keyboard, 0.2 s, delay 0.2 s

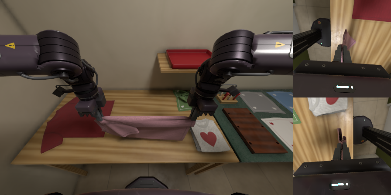R 200 357 236, 0 100 -9, 0 -9 -100, 4. L -199 357 234, 0 100 -9, 0 9 100, 4. Base. Head 0 45. Camera 643, 0 71 70, 100 0 0

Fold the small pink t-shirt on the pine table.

R> r19 s21 k1 L> r19 s22 k1
